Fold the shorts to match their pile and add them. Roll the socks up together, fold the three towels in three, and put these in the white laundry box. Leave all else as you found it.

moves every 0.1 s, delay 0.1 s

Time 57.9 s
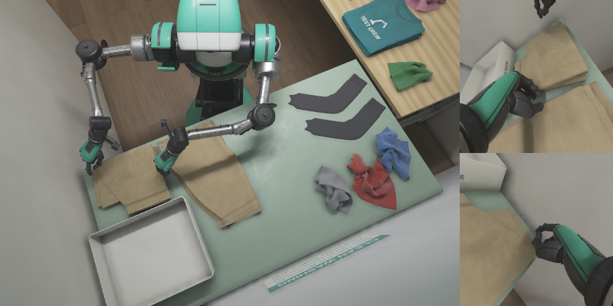C573 R356773325493599492434489426000t533578594i529610621m505540564r490538559l478538555e351735430 L426781324500600500580500560012t515467624i521440625m504439625r487438622l472437609e526748364

R510490502
hold
hold
hold
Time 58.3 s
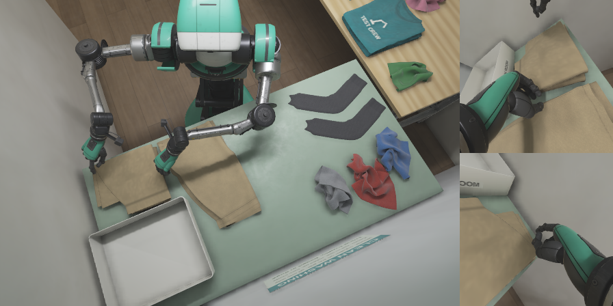C573 R360770325493599492437490423000t533578594i529610621m505540564r490538559l478538555e351734430 L426781324500600500580500560012t515467624i521440625m504439625r487438622l472437609e526748364

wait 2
Rt500494508i499500501m500499504
Rt497473524i497498502m500500523r500496511l501498503
Rt490436531i494496502m499526552r499507542l501497526
Rt487426521i494496502m499559554r496540561l498520549
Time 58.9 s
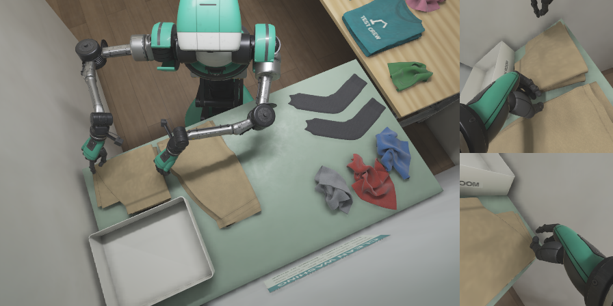C573 R360770325493599492437490423000t531562611i526609623m506538580r490534566l479536557e351734430 L426781324500600500580500560012t515467624i521440625m504439625r487438622l472437609e526748364

Rt486440505m499557534r498568547l493560545
Rt491467496m500536508l492564521
Rt495485496m500518499l497545496
Rr500513498
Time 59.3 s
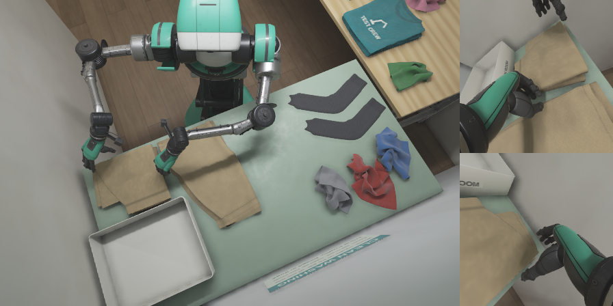C573 R360770325493600492437490423092t517494625i521606624m504596626r488594624l472587610e351734430 L426781324500600500580500560012t515467624i521440625m504439625r487438622l472437609e526748364

Rl500509496
hold
hold
hold
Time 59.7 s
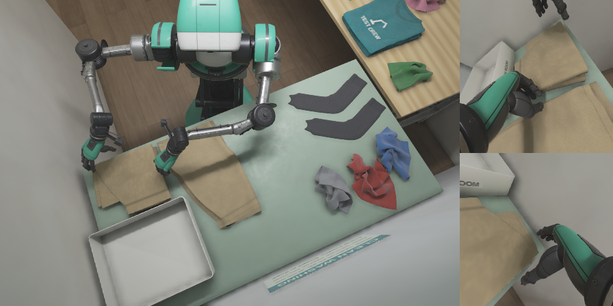C573 R360770325493599492437490423096t515488623i521606624m504606625r488607622l472604602e351734430 L426781324500600500580500560012t515467624i521440625m504439625r487438622l472437609e526748364

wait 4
R517494496501496499500t500504501i500496501m500496500r500496500l501497502 L513493499500498500500t500503500i500497500m500498500r500498500l500498500e512494498
R535489492502492498500 L525486497500495500500t500508500i500492500m500492500r500492500l500492500
R546486489502490499500t500503501 L533482496500493500500t500513500i500487500m500487500r501490500l500489500
R545487489502490499500e505488477 L534483496500493500500t500516500i500484500m500485500r500485500l500485500
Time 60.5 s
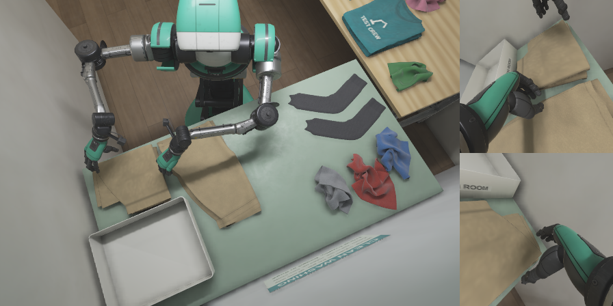C573 R364769324495600493440491421096t515489623i521604625m504604625r488604622l472603603e351733427 L429779324500600500579500561015t515468624i521438625m504438625r487437622l472435609e530747364

R543489489503490499500e506486477 L533484496500493500500t500518500i500483500m500484500r500482500l500483500
R542489489503491498500e508486476 L532485495501493500500t500518500i500483500m500483500r500485501l501485499
R542491489502491498500e510488474 L532487495501493499500t500518500i500483500m500482500r500483500l501486497
R542491488502490498500e511489475 L533488494500493499500t501515500i500483500m500482500r500482499l500488496
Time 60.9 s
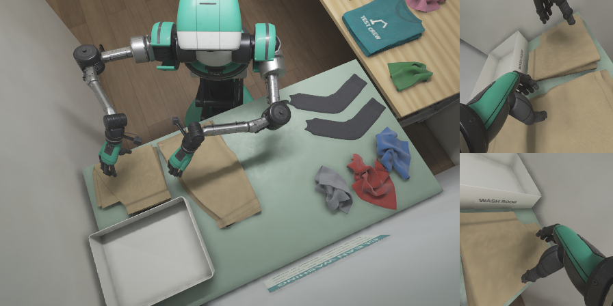C573 R385763320497600497453496412096t515491624i521602625m504602625r488603622l472601604e354727417 L444771322500600500571501570060t514491625i521415626m504416625r487415622l472413609e541745364

R541494487502490499500e512488476 L533489494500493500500t501512500e514497501
R541496487502490499500 L533491494500493500500l499494497e525499504
R540498488501491499500 L534494494501493500500r500498500e525498505
R540499488500492499500 L534495493500492500500e525497506
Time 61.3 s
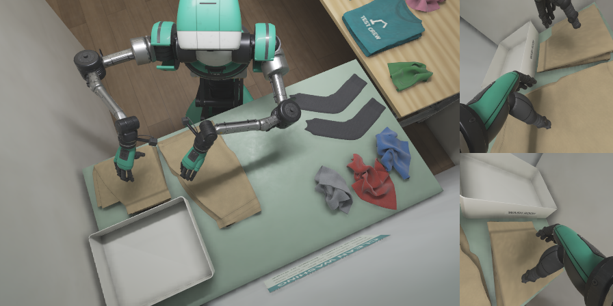C573 R400761315499600499464499407096t515491624i521602625m504602625r488603622l472601604e359723407 L456767320500600500565500576094t515507624i521398625m504398625r487398621l472401605e551744365

R540499487500492500500 L534494493500492500500
R540500487500492500500 L534495493500492499500
R539499487500492500500e519493477 L534495492500492499500
R539499487500492499500e519492478 L534496491500492500500
